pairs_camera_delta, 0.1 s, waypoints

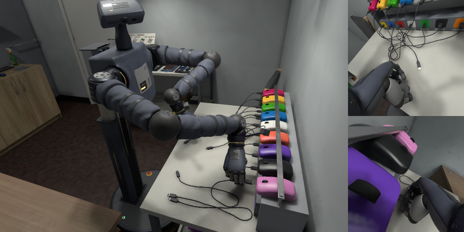R 256 249 788, 25 89 39, -39 46 -79, 0, tips 18 37 106, 19 51 108, 7 44 69, -10 41 61, -21 40 55. L 87 97 1024, -1 97 23, -89 9 -44, 10, tips 17 -30 107, 18 -65 108, 6 -44 74, -10 -40 66, -21 -39 59. Base. Camera 672, -8 -86 -51

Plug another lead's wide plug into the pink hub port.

R: position x=+1 y=+0 z=+0 rotation rx=-0.1 ry=+0.0 rz=-0.1 grip=+1 thumb thumb_x=+1 thumb_y=+4 thumb_z=-1 index index_x=+1 index_y=-3 index_z=-1 middle middle_x=+0 middle_y=+0 middle_z=+0 ring ring_x=+0 ring_y=+0 ring_z=+1 little little_x=+0 little_y=+0 little_z=+2 | L: position x=+0 y=+1 z=+1 grip=+1 thumb thumb_x=+0 thumb_y=+1 thumb_z=+0 index index_x=+0 index_y=-1 index_z=+0 middle middle_x=+0 middle_y=+0 middle_z=+0 ring ring_x=+0 ring_y=+0 ring_z=+0 little little_x=+0 little_y=+0 little_z=-1 | base forward=+0 left=+0 turn_left=+0.0
